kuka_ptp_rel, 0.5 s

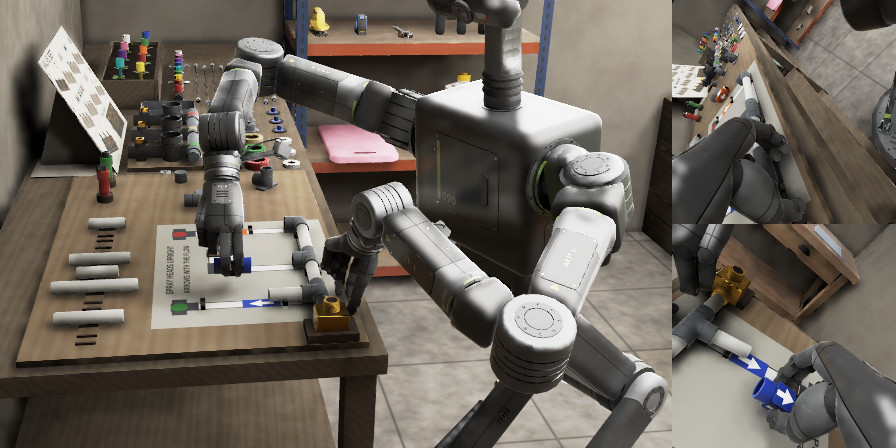R joints 120 61 -116 116 105 -45 -11, 441 -180 923, -1 0 -100, 50 87 -1, 23, tips 15 26 125, 24 65 126, 6 65 125, -10 43 56, -22 42 51. L joints 75 31 -71 126 86 -69 -30, 313 -24 893, 19 -9 -98, 43 90 0, 52, tips 15 -13 124, 24 -80 126, 6 -80 125, -10 -40 66, -22 -39 59. Torso joints 227. Base. Camera 1094 1047 1571, -53 -76 -38, -82 57 2

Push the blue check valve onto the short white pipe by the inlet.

R: PTP_REL {A1 -2.43, A2 -8.75, A3 -0.76, A4 -1.66, A5 -2.57, A6 4.72, A7 3.83}
R: GRIP(9.3)
R: SET_thumb({thumb_x 0.5, thumb_y -4.4, thumb_z 1.0})
R: SET_index({index_x -0.3, index_y 2.5, index_z 0.5})
R: SET_middle({middle_x 0.1, middle_y 2.3, middle_z 0.3})
R: SET_ring({ring_x 0.2, ring_y -1.9, ring_z 5.1})
R: SET_little({little_x 0.4, little_y -1.9, little_z 3.8})
L: PTP_REL {A1 0.04, A2 -0.02, A3 0.01, A4 0.13, A5 -0.06, A6 -0.02, A7 0.15}
L: GRIP(51.8)
